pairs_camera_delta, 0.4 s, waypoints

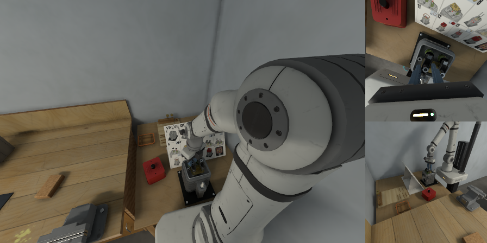R 50 206 626, -1 77 64, 74 -42 52, 26. Base. Camera 785, 0 -77 -64

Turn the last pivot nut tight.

position x=+0 y=+1 z=+0 rotation rx=+0.3 ry=-39.2 rz=-32.5 | base forward=+0 left=+0 turn_left=+0.0
